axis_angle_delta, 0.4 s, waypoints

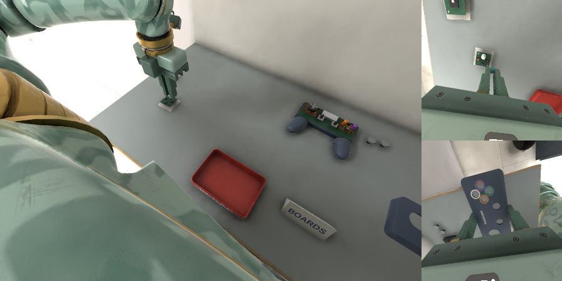R 385 -205 106, -1 1 -100, -100 -8 1, 65. L 341 367 66, 0 -1 -100, 17 -99 1, 9. Base. Head 42 58. Camera 150 47 398, 39 35 -85, 67 -74 0

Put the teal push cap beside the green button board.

right position: 0.0 0.0 0.0; gripper: 5.5
left position: -1.3 2.4 -1.7; rotation: 0.66 0.74 0.10 0.5; gripper: 0.8
base: 0.0 0.0 0.0
head: -0.1 0.0
